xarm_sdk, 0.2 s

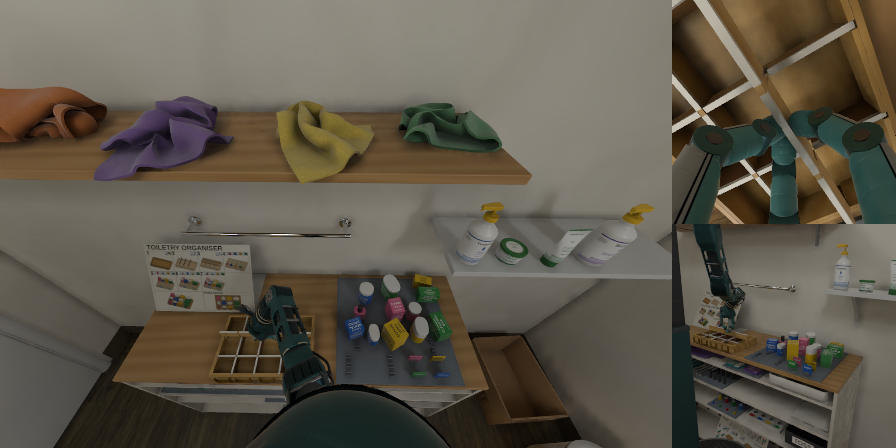R 393 292 80, 6 5 -100, 63 -78 0, 0, tips 0 -6 152, 11 6 152, -6 3 152. Base. Head 8 44. Camera 111 12 943, 71 10 -69, 14 -99 0
arm.set_servo_cartesian([393.2, 292.2, 79.6, -179.9, -4.3, 38.7])
arm.set_gripper_position(1)
arm.move_thumb(0.0, -5.9, 152.0)
arm.move_index(10.9, 6.3, 152.5)
arm.move_middle(-5.8, 3.4, 151.6)
base.move(0.0, 0.0, 0.0)
head.move(8.0, 43.9)

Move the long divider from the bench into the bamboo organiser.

arm.set_servo_cartesian([394.6, 290.8, 78.1, -179.9, -4.3, 38.7])
arm.set_gripper_position(108)
arm.move_thumb(0.0, 14.7, 139.1)
arm.move_index(-15.5, -8.8, 132.9)
arm.move_middle(18.8, -10.9, 131.8)
